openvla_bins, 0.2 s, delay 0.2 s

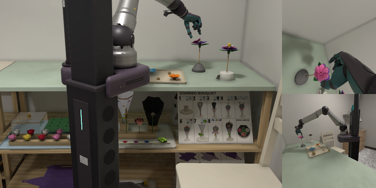R 316 -349 1835, 34 93 14, 72 -36 60, 44, tips 15 6 125, 15 87 126, 6 43 74, -10 40 66, -22 39 60. Base. Camera 1243, 1 -95 -31

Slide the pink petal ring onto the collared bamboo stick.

127 129 129 127 135 126 116 128 128 128 128 128 128 128 128 128 128 128 128 128 128 128 128 128 128
